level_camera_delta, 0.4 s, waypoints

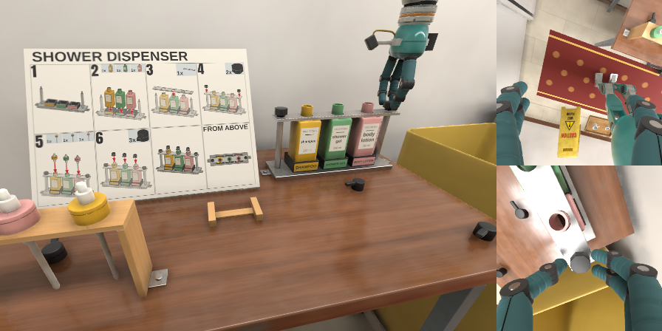R 328 103 531, -1 100 1, 20 -1 98, 31, tips 0 -25 146, 12 24 146, -12 24 147. L -445 -88 -54, 0 100 0, 89 0 45, 126, tips 0 75 145, 12 -74 147, -12 -74 147. Base. Head -27 27. Camera 264, 0 45 89, 100 0 0

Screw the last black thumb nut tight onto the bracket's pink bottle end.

R500500500500497500494t500505500i500496500m500495500 L500500500
